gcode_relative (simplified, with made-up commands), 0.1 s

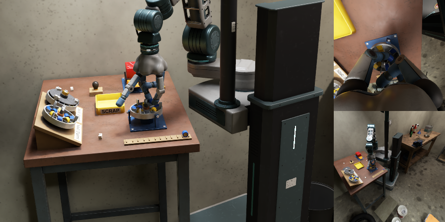R 33 403 83, 0 0 -100, -99 -15 0, 10, tips 0 -14 157, -23 0 99, 0 15 158, -126 0 136. Base. Camera -1363 1110 714, 81 -44 -40, -49 -87 -3

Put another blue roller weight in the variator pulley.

G91 G1 X0.3 Y-0.2 Z-0.4 A-0.2 B-0.2 C0.0 S0.0
